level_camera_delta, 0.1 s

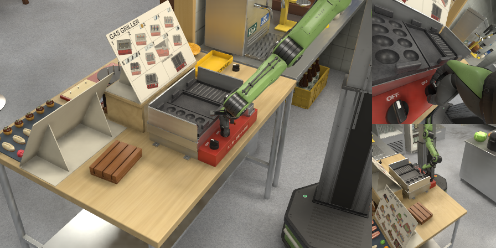R 155 1104 1432, -1 100 0, -4 0 100, 28, tips 15 24 124, 24 66 125, 7 68 125, -10 43 56. Base. Camera 2008, 0 60 80, 100 0 0

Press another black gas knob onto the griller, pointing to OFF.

R500500500500500500485t503527491i498488496m499487495r500500500 B500500500
